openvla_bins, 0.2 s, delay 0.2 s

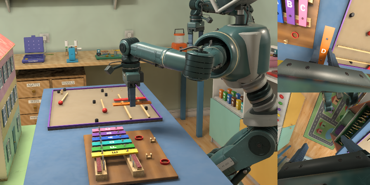R 301 -252 1954, 2 96 26, -55 23 -80, 110. L -26 36 1381, 3 96 28, -19 -27 94, 25. Base. Camera 505, -2 -96 -26

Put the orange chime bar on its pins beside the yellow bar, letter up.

128 128 128 128 128 128 255 123 140 85 129 128 129 0 128 128 128
